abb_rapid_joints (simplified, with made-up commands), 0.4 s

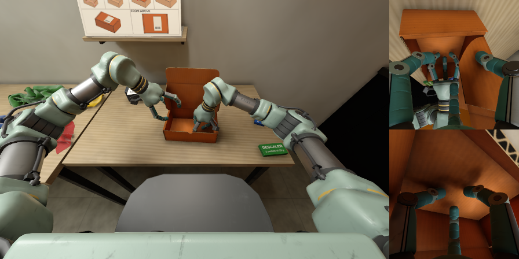R joints 70 21 -71 94 -142 104 126, 534 -18 22, 12 24 -96, 1 97 24, 35, tips 0 -24 145, 23 13 146, -23 13 147. L joints 74 41 -62 105 -122 93 63, 536 111 139, 22 -49 -84, 87 49 -5, 75, tips 0 48 147, 38 -23 147, -38 -22 147. Torso joints 268. Base. Head 0 50. Camera 98 3 519, 64 0 -77, 0 -100 0
T_ROB_R: MoveAbsJ [70.0,20.8,-71.2,93.5,-142.2,104.1,126.4], v10, fine, tool0;
T_ROB_R: g_MoveTo 35.4;
T_ROB_R: Set_thumb [0.0,-24.3,144.8];
T_ROB_R: Set_index [23.4,12.8,146.4];
T_ROB_R: Set_middle [-22.6,13.0,146.6];
T_ROB_L: MoveAbsJ [74.2,41.0,-61.6,105.4,-122.2,92.9,62.6], v10, fine, tool0;
T_ROB_L: g_MoveTo 75.0;
T_ROB_L: Set_thumb [0.0,47.6,146.9];
T_ROB_L: Set_index [38.4,-22.5,146.8];
T_ROB_L: Set_middle [-38.4,-22.3,146.9];
Set_torso [268.0];
Set_base [0.0,0.0,0.0];
Set_head [0.0,50.0];

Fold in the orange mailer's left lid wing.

T_ROB_R: MoveAbsJ [67.7,21.1,-71.1,92.7,-142.3,102.3,126.1], v30, fine, tool0;
T_ROB_R: g_MoveTo 56.2;
T_ROB_R: Set_thumb [0.0,-55.0,150.8];
T_ROB_R: Set_index [23.6,12.8,146.3];
T_ROB_R: Set_middle [-23.0,13.1,146.7];
T_ROB_L: MoveAbsJ [76.7,30.6,-66.4,105.5,-140.2,95.9,82.7], v150, fine, tool0;
T_ROB_L: g_MoveTo 70.4;
T_ROB_L: Set_thumb [0.0,40.6,146.9];
T_ROB_L: Set_index [38.6,-22.0,146.7];
T_ROB_L: Set_middle [-38.5,-22.4,146.9];
Set_base [0.0,-0.1,0.0];
